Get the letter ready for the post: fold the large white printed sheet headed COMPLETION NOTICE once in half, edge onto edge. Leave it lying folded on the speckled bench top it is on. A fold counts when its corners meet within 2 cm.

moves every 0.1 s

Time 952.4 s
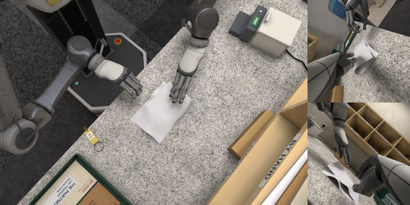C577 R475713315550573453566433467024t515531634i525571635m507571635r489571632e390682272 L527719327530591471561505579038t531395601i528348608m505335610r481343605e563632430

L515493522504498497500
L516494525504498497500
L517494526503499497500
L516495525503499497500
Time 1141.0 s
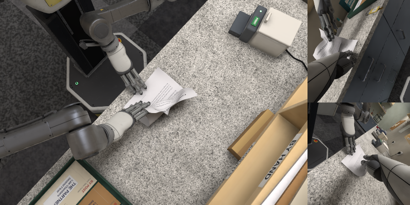C577 R469713279512598484561506579038t531605601i528652609m505666610r481657605e365649254 L466735343521595521456490589041t530395601i529345604m506332605r481344605e506701416

Li500500501
Lm499503505
Li500501502m500502504
hold
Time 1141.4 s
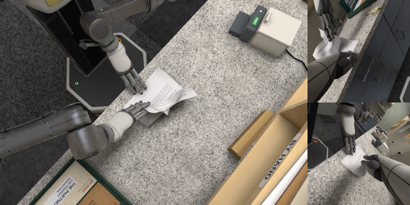C577 R469713279512598484561506579038t531605601i528652609m505666610r481657605e364649254 L466735343521596521456490589040t530395601i529344604m505333609r481344605e505701416

Li501501501
Li501500500
Lm500501501
hold
R503498499 Li500501501m500502501
R509497495 Lm500502502
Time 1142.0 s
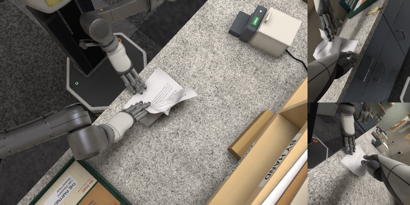C577 R469712279512598484561506579038t531605601i528652609m505666610r481657605e365649254 L466735343521596521456490589040t530395601i529345604m504334609r481344605e506701416

R514496491
R517497489 Lm501501502
R517498489
R516498490
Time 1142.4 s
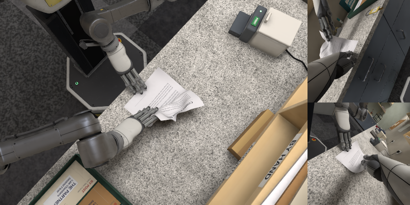C577 R476712274511598484561506579038t531605601i528652609m505666610r481657605e371649253 L466735343521596521456491589040t530395601i529345604m504334610r481344605e506701416

R516499489 Lm501502502
R516502490
R517504489
R517507490
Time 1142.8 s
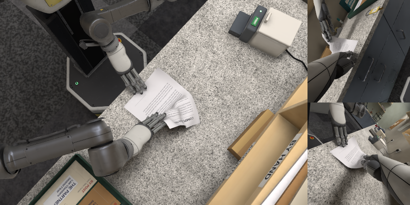C577 R484713269511598484561506579038t531605601i528652609m506666610r480656605e378651252 L466735343521596521456491589040t530395601i529345604m504334610r481344605e505701416

R516508491 Li501501501
R514509492500501500500
R513510492m497499501r502501499
R512510494m495498502 Li500501501
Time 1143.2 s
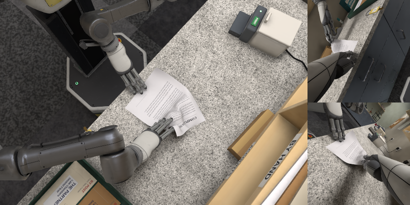C577 R490718265511598485561505579038t531605601i528652609m509667608r479656606e384653252 L466735343521596521456491589040t530395601i529345604m504334610r481344605e505701416

R510510494m494498502r503501499
R509510495m493497503
R508511495m492497504r504501498 Lm502502502
R507513496r504502498
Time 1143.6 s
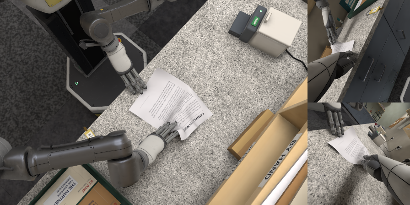C577 R493723262511598485561505579039t531605601i528652609m508668607r480655606e389656253 L466735343521596521456491589040t530395601i529345604m504334610r481344605e505701416

R506511498m491496505
R503506500m492495506r504502498
Rm500499501r500499500
R499499501499500500500m502500499 Li499501501m501502503
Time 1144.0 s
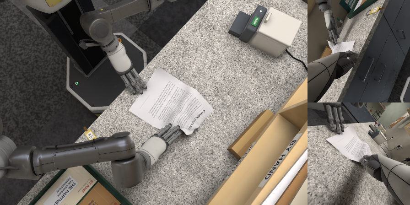C577 R495725262511598484562505579037t531605601i528652609m502664612r482656605e390657254 L466735343521596521456491589040t530395601i529345604m505334610r481344605e505701416

Rm502501499
Rm502501499r499500500
Rr499500501
hold
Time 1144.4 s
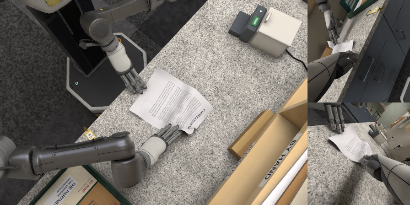C577 R494725262511598484562506579037t531605601i528652609m504665611r481657605e390657254 L466735343521596520456491589039t530395601i528346605m504334610r481344605e505701416

Rm501501499 Li501501500
hold
R499498501 Li501501501m502503502
R497497499 Li500499499
R494495497 Li500499500
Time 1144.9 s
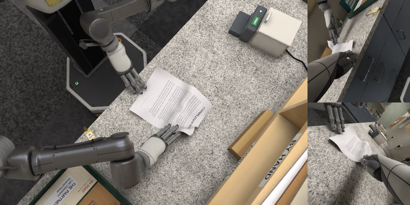C577 R494725261511598484562506578038t531605601i528652609m505666610r481656606e390657254 L466735343521596520456491589039t530395601i529346604m505335610r481344605e505701416

R493495496
R492494495
R492494494 Lm501502503
R492493493
